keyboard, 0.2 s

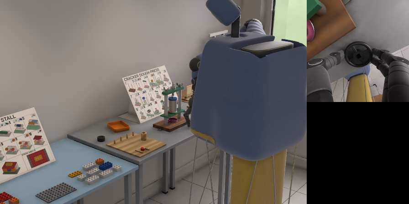R 265 1051 2734, 1 100 -1, 97 0 25, 75, tips 0 -49 176, 15 48 178, -15 49 178. Base. Camera 1815, 0 32 95, 100 0 0

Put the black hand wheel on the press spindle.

> r7 s1 x15 thumb 0 1 0 index 0 -4 0 middle 0 -3 0
